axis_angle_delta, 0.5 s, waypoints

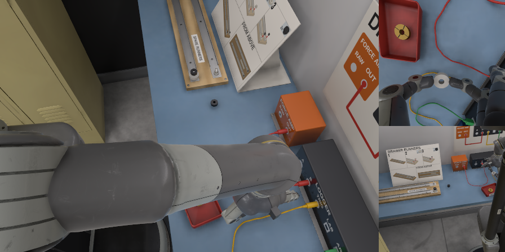R 586 -38 65, 3 1 -100, 91 42 3, 31, tips 0 -29 158, 30 111 167, 0 25 160, -30 111 168. Camera 450 -239 820, -1 52 -86, 100 -6 -5

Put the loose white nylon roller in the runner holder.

position: 0.0 1.0 2.5; rotation: -0.09 1.00 -0.03 0.1; gripper: 1.6; thumb: 0.0 0.1 0.0; index: 0.0 0.0 0.0; middle: 0.0 -0.3 -0.1; ring: 0.0 0.0 -0.1
